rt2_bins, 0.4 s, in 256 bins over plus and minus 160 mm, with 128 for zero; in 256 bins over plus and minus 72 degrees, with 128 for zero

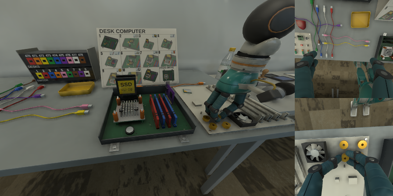R 393 -270 22, 1 -1 -100, 1 100 -1, 8, tips 0 -12 145, 12 12 146, -12 13 146. L 511 372 313, 0 1 -100, 0 -100 -1, 126, tips 0 75 145, 12 -74 147, -12 -74 147. Base. Head -8 33. Camera 195 -13 236, 83 -12 -54, -14 -99 0

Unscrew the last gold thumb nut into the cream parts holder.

0 128 128 128 128 128 128 221 128 115 132 128 138 131 128 140 131 128 128 128 128 128 128 0 128 128 128 128 128 128 128 128 128 128 128 128 128 128
